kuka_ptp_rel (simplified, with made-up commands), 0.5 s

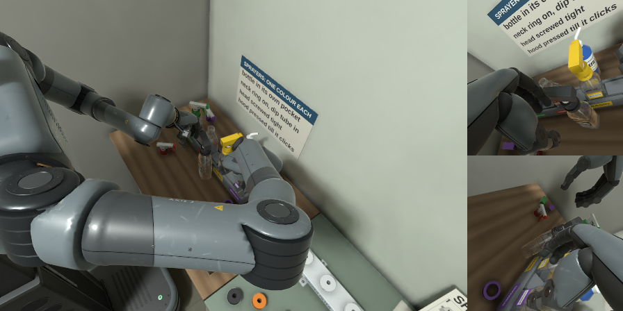R joints 77 62 -98 105 123 -30 -72, 514 -94 194, 16 6 -98, -18 98 3, 58, tips 17 10 124, 27 84 124, 6 84 125, -16 84 121. L joints 22 32 -57 127 -2 -109 88, 450 83 253, 0 0 -100, -90 -43 0, 39, tips 17 -19 123, 26 -74 124, 6 -74 125, -15 -75 121. Torso joints 786. Base. Camera 172 -465 907, 43 48 -77, 81 -58 9

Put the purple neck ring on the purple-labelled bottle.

R: PTP_REL {A1 -15.87, A2 -14.31, A3 9.07, A4 -22.59, A5 1.97, A6 -12.82, A7 -29.52}
R: GRIP(57.6)
L: PTP_REL {A1 0.01, A2 0.02, A3 0.06, A4 0.13, A5 0.03, A6 -0.11, A7 -0.04}
